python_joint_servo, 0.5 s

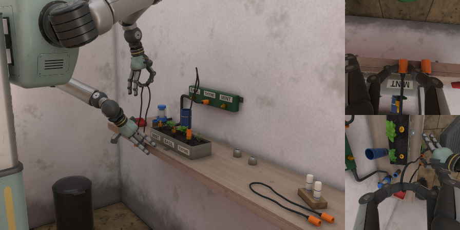R joints 112 -5 -113 84 -69 8 3, 565 78 1088, 27 -3 -96, -96 5 -27, 0, tips 0 -10 130, 23 78 145, 0 6 133, -23 78 145. L joints 41 34 -87 105 -12 -65 2, 513 57 827, 61 -10 -79, 15 99 -1, 14, tips 0 18 145, 23 -99 132, 0 -14 146, -23 -100 132. Torso joints 837. Base. Camera -379 -1124 1349, 66 71 -25, 74 -68 1
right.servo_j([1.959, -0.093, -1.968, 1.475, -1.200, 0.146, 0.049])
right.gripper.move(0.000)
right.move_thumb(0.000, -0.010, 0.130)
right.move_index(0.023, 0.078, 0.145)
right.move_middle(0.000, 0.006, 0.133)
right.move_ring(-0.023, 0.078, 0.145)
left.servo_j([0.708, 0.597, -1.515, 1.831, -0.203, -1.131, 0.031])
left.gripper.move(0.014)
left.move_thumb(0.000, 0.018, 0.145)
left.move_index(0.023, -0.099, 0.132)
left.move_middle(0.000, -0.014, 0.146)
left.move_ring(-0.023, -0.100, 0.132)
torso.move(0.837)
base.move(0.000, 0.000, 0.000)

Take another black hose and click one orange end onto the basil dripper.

right.servo_j([2.005, -0.055, -1.965, 1.420, -1.219, 0.210, -0.043])
right.move_thumb(0.000, 0.007, 0.116)
right.move_middle(0.000, -0.022, 0.108)
left.servo_j([0.614, 0.496, -1.258, 1.950, -0.475, -1.290, 0.041])
left.gripper.move(0.000)
left.move_thumb(0.000, -0.009, 0.130)
left.move_index(0.023, -0.090, 0.140)
left.move_middle(0.000, 0.025, 0.122)
left.move_ring(-0.023, -0.087, 0.141)
